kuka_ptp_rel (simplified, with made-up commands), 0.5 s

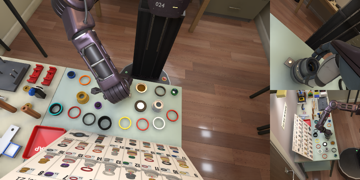R joints 98 24 -131 81 134 -81 -142, 426 -133 54, 0 1 -100, -100 1 0, 49, tips 13 8 104, 20 70 105, 6 70 105, -8 34 56, -18 33 50. Torso joints 670. Base. Camera 712 -69 621, -46 0 -89, -16 98 8

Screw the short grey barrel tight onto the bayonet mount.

PTP_REL {A1 0.25, A2 0.05, A3 -0.34, A4 0.27, A5 0.22, A6 0.47, A7 0.02}
GRIP(38.6)
SET_thumb({thumb_x -0.4, thumb_y 6.6, thumb_z -0.1})
SET_index({index_x -1.0, index_y -5.5, index_z 0.0})
SET_middle({middle_x 0.0, middle_y -5.2, middle_z 0.0})
